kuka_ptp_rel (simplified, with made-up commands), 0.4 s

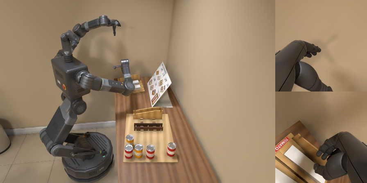R joints 64 20 -58 90 57 -67 -10, 545 16 942, 21 -1 -98, 43 90 8, 16, tips 15 32 124, 21 63 125, 4 63 125, -12 64 122, -27 66 109. L joints 129 18 -83 83 54 -105 74, 548 111 1366, 45 21 -87, -79 -36 -50, 96, tips 15 12 123, 21 -106 124, 4 -106 125, -13 -107 122, -28 -104 102. Torso joints 295. Base. Camera -477 -1281 1843, 56 61 -56, 74 -68 1

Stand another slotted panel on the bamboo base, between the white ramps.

R: PTP_REL {A1 -6.59, A2 15.82, A3 3.77, A4 14.96, A5 2.54, A6 0.71, A7 2.29}
R: GRIP(17.1)
R: SET_middle({middle_x 1.1, middle_y -0.1, middle_z -0.1})
L: PTP_REL {A1 0.00, A2 -0.01, A3 0.00, A4 -0.05, A5 -0.01, A6 0.02, A7 -0.03}
